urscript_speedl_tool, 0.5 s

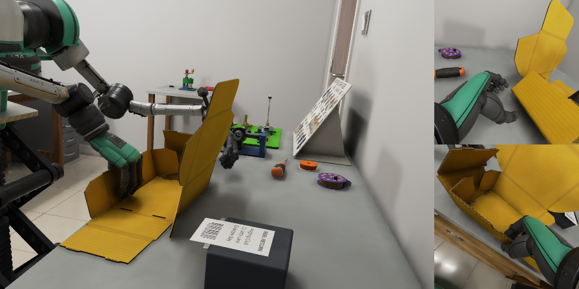R -186 320 764, -2 99 12, 99 4 -13, 0, tips 15 41 124, 21 56 125, 4 55 125, -12 51 122, -28 53 109. L 5 287 945, -38 57 -73, -86 7 50, 62, tips 15 -8 125, 21 -85 125, 4 -85 125, -13 -85 122, -28 -87 109. Base. Camera 344, 2 26 97, 100 -8 0

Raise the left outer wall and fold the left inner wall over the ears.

speedl(in_tool([-0.002, 0.016, 0.001, 0.11, 0.02, 0.00]), a=5) # right
rq_move(255) # right
set_thumb([0.000, 0.000, 0.000]) # right
set_index([0.000, 0.000, 0.000]) # right
set_middle([0.000, 0.000, 0.000]) # right
set_ring([0.000, 0.000, 0.000]) # right
set_little([0.000, 0.000, 0.000]) # right
speedl(in_tool([-0.002, -0.013, -0.002, 0.00, 0.00, 0.00]), a=5) # left
rq_move(91) # left
set_thumb([0.000, 0.000, 0.000]) # left
set_index([0.000, 0.000, 0.000]) # left
set_middle([0.000, 0.000, 0.000]) # left
set_ring([0.000, 0.000, 0.000]) # left
set_little([0.000, 0.000, 0.000]) # left
set_base([0.000, 0.000, 0.000])
